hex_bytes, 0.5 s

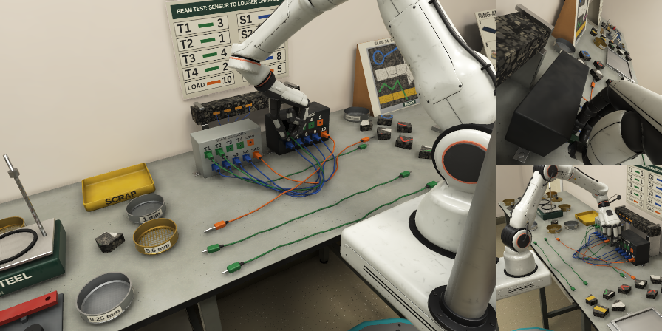R 90 447 1002, -2 100 3, 94 1 34, 6, tips 19 53 176, 33 82 180, 8 80 177, -14 58 83, -30 58 76. Base. Camera 539, -4 49 87, 100 9 0

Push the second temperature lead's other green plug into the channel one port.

8427FA802800800800FFF8008008008008008008008008007F681D7D17F38177D1800800800
